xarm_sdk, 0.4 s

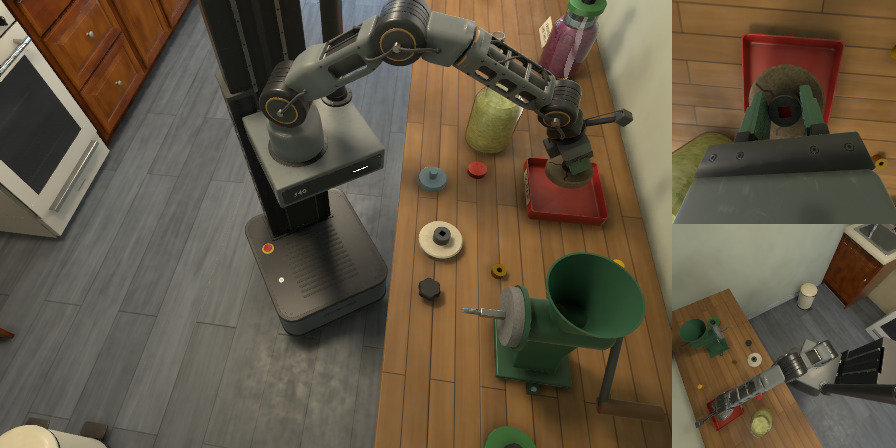R 460 524 125, 23 45 -86, 94 -34 7, 38. Base. Camera 836 -194 890, -51 18 -84, 41 91 -5
arm.set_servo_cartesian([460.3, 523.5, 124.8, 175.6, -30.2, 72.3])
arm.set_gripper_position(340)
base.move(0.0, 0.0, 0.0)

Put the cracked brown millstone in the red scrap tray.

arm.set_servo_cartesian([462.0, 538.7, 101.2, 179.5, -27.9, 67.2])
arm.set_gripper_position(250)
base.move(0.1, 0.0, 0.0)
